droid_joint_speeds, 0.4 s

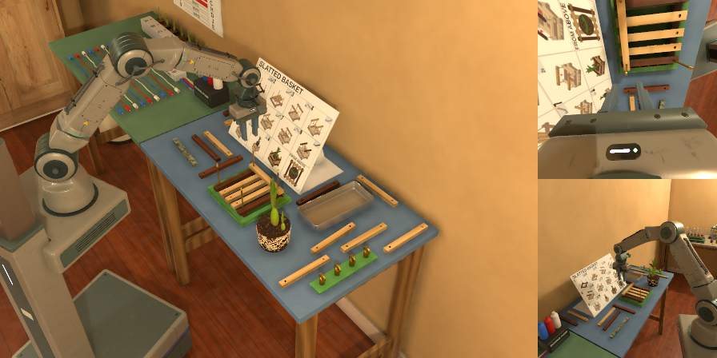R joints 46 37 13 85 -10 59 82, 518 -350 175, 0 -1 -100, -92 38 -1, 30. Torso joints 511. Base. Camera -698 -1194 1298, 63 40 -66, 53 -85 -2

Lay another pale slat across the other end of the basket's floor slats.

[-0.43, -0.07, -0.01, 0.20, 0.02, -0.13, 0.44, 0.73, 0.000, 0.000, 0.000, 0.000]
